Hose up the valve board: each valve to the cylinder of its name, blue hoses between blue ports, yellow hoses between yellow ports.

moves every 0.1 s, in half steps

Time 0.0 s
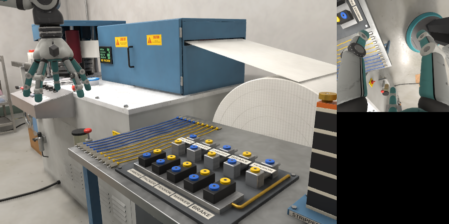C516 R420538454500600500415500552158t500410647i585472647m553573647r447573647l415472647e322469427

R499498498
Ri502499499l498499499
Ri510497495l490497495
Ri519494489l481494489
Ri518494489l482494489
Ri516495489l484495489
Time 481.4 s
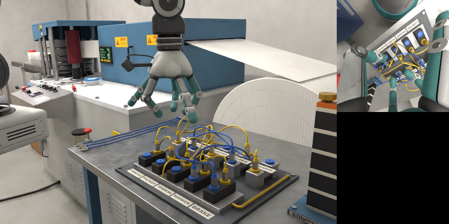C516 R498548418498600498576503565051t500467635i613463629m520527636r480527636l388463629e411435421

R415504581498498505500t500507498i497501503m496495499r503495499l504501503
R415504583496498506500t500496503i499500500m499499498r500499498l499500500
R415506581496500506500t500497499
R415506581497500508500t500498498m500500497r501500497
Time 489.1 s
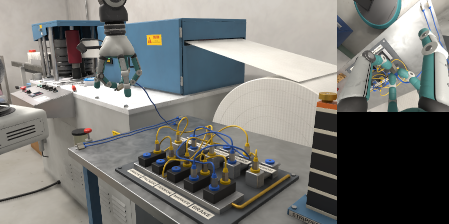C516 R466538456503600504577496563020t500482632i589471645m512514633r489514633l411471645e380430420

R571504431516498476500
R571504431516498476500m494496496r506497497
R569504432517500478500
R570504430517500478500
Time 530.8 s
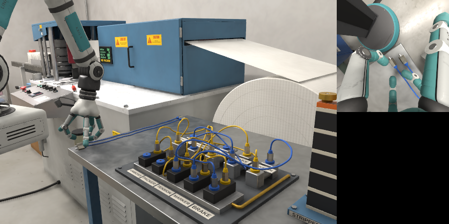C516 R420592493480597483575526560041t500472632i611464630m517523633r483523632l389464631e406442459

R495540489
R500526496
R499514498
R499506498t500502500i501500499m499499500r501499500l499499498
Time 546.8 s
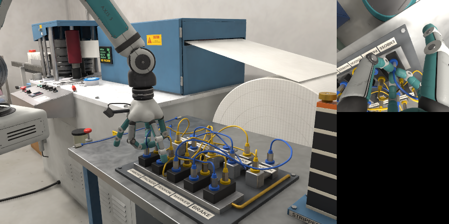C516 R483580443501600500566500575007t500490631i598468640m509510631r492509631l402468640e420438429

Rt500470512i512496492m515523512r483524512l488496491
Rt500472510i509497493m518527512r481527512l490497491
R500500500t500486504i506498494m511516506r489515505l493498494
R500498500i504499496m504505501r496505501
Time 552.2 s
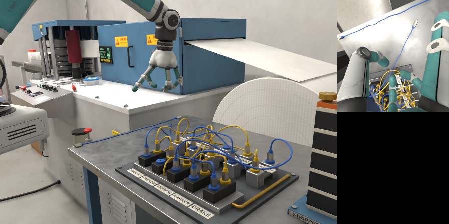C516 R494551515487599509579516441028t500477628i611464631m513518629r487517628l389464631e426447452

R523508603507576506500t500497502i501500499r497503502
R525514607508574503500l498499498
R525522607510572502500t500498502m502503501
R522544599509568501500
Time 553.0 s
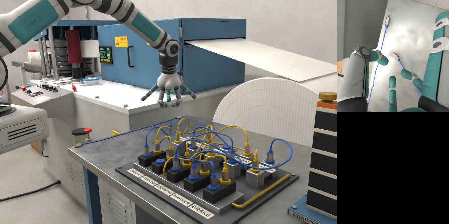C516 R501576548499597524503525403040t500471633i613464629m516523632r483523632l388463630e436466470

R500580496
R500560496
R500540496
R500518496
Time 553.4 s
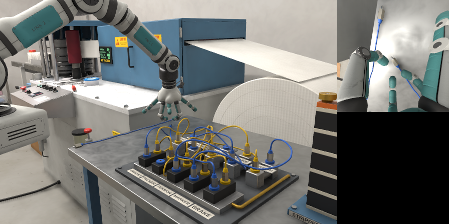C516 R501589548499597525502525403040t500471633i613464629m516523632r483523632l388463630e439472473

R499506498
R499498498
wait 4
R499496498
hold
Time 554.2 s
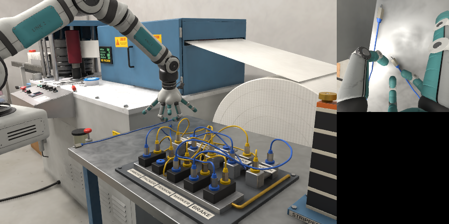C516 R501589548500597525502525403040t500471633i613464629m516523632r483523632l388463630e439472473

hold
hold
R500520500
R502540499502500499500
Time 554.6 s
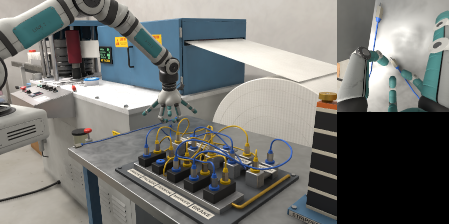C516 R501592548500597525502525403040t500471633i613464629m516523632r483523632l388463630e439473474

R502538499
R499524498
R499514498
R499508498t500503500m499499500r501499500
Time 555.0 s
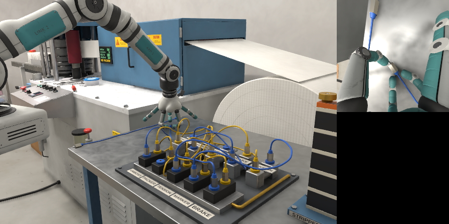C516 R502597548500597526502526403040t500471633i613464629m516523632r483523632l388463630e441477475

R499502498t500506500m497496500r503497500
R499500498t500506500
R499500498t500505500m497496500r503497500
R499500498t500504500m497496500r503496500
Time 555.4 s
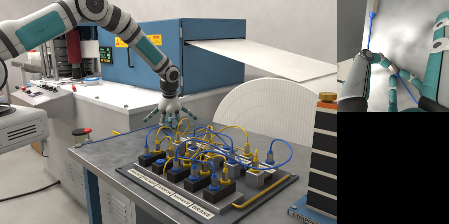C516 R502598548500597526502526403030t500478633i613464629m513519632r486520632l388463630e441477475

R499500498t500504500m497496500
R499498498t500504500m497496500r502496500
R499490498t500504500m497496500r503496500
R499480498t500499500m497496500r503496500
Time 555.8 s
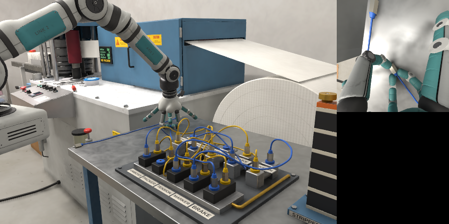C516 R502597548500597526502526403021t500482633i613464629m511515633r488516633l388463630e441477475

R499466498t500501499i499500501m499499499r501500499
R499456498t500503497i495501504m498498497r502499497l502501502
R499456498t500505496i494502505m497498496r503498496l506502505
R499464498i494502505l508503507
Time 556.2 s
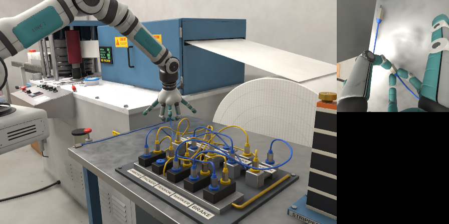C516 R501588548500597526502526403021t500482632i609465633m511514632r488516632l391465633e439473473

R499478498t500505497i494502505m496496497r503496497
Ri494502505l506502505
Ri494502505l506502505
Ri494502504r504497498l506502504
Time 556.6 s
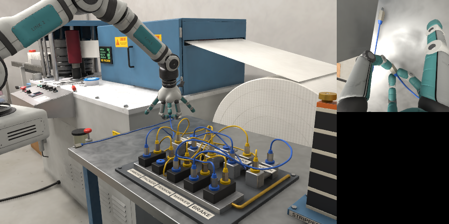C516 R502587548500597526502526403020t500483632i602467638m511514632r487515632l398467639e439471473

Ri494502504l503501502
Ri493502504r505497498l502500501
Ri493502504r505497497l503501502
hold
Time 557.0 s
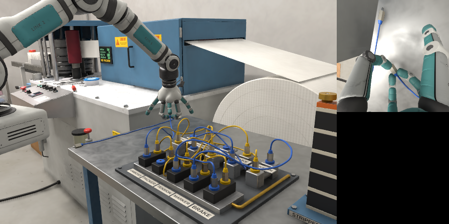C516 R502587548500597526502526403020t500483632i595469642m511514633r487515633l402468641e439471473

R501494497i495502503l503501502
R504474490501498502500i496501502m495496496r505497496
R508446477501496502500
R513418464500494500500
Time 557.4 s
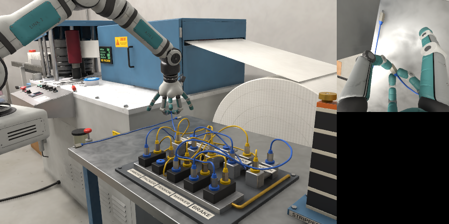C516 R503579545499597526504526404020t500483632i591471645m511514633r487515632l404469642e438468470

R518402456500490500500i498501501
R523396445500486500500
R528396436500484500500
R534404425500484500500
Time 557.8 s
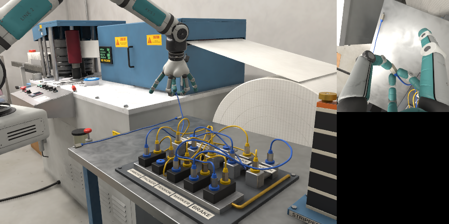C516 R509556532496596526514527405020t500483632i589471645m511514632r487515632l404469642e435458460

R536416416498482501500
R541430407498482501500m495497496r506498496
R545442399500482500500
R548460391500482500500
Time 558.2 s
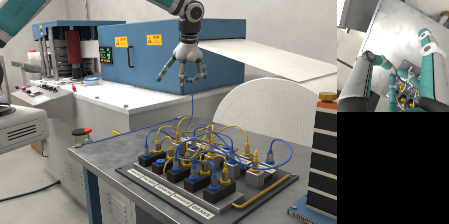C516 R518542511493596526527527408020t500483632i589471645m511514632r488515632l404469642e436453450

R549472389497482499500
R548486387484484498500
R546494388471484493500
R548500391456486488500
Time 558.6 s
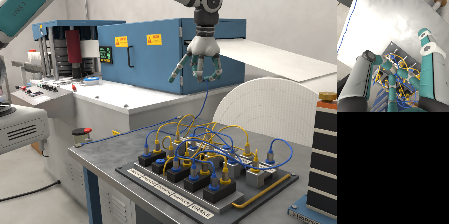C516 R529540485494599510540512409020t500483632i589471645m511514632r488515632l404469642e440454443

R546506392446490484500
R545516395440494480500
R544528397436498477500
R540548408439500478500m494497497r507498497
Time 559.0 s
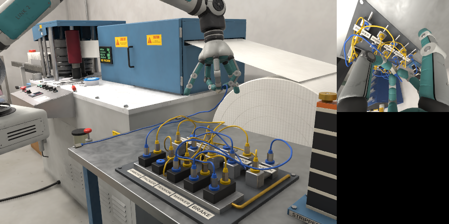C516 R540545460508594466541466416020t500483632i589471645m511514632r488515632l404469642e443457445

R533566423446502479500
R520576450457502481500
R510574476469500487500
R501562493482500492500
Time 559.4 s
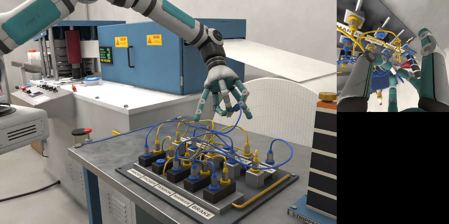C516 R545560450516579441536440429021t500483632i589471645m511515633r488516633l404469642e449466450

R498544501491500495500
R496522502m493497496r507497496
hold
hold
hold
